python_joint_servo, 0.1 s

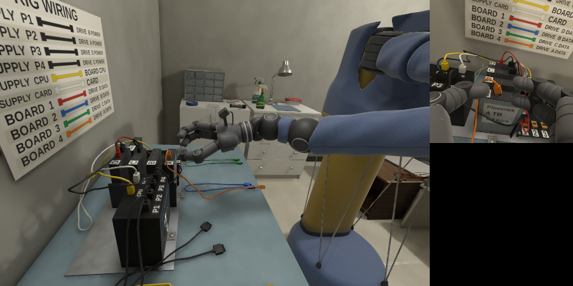R joints 83 6 117 127 -17 -42 6, 285 -953 994, -1 -96 -26, -99 -3 15, 33, tips 0 -29 159, 15 26 160, -15 26 160. Torso joints 684. Base. Camera 787 -902 1231, -91 9 -41, 7 100 7
arm.servo_j([1.455, 0.107, 2.049, 2.208, -0.290, -0.741, 0.109])
arm.gripper.move(0.033)
arm.move_thumb(0.000, -0.029, 0.159)
arm.move_index(0.015, 0.026, 0.160)
arm.move_middle(-0.015, 0.026, 0.160)
torso.move(0.684)
base.move(0.000, 0.000, 0.000)

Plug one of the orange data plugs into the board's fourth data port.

arm.servo_j([1.476, 0.085, 2.032, 2.243, -0.270, -0.751, 0.089])
arm.gripper.move(0.032)
arm.move_thumb(0.000, -0.028, 0.159)
